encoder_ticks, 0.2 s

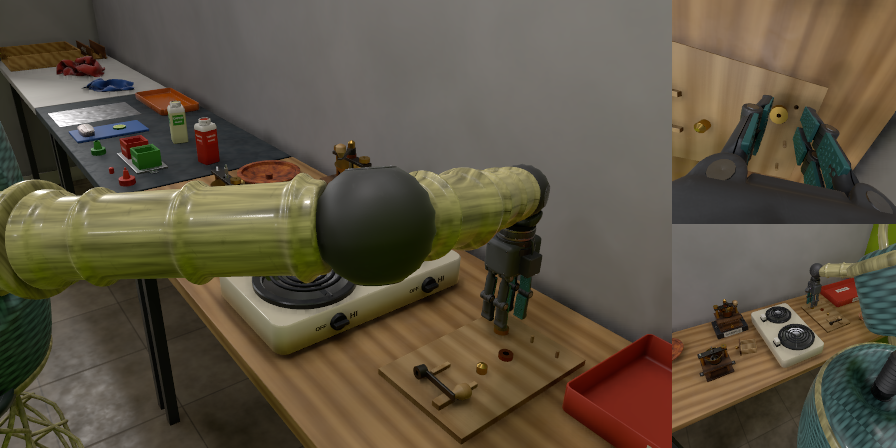R joints 109 57 55 82 104 73 -65, 818 -514 60, 1 0 -100, 100 -9 0, 39. Torso joints 630. Base. Camera 22 -1004 667, 57 69 -44, 77 -64 -1
3293,2693,2673,2981,3227,2879,1312,39,630,0,0,2048

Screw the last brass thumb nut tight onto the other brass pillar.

3288,2700,2669,2990,3219,2863,1322,39,630,0,0,2048
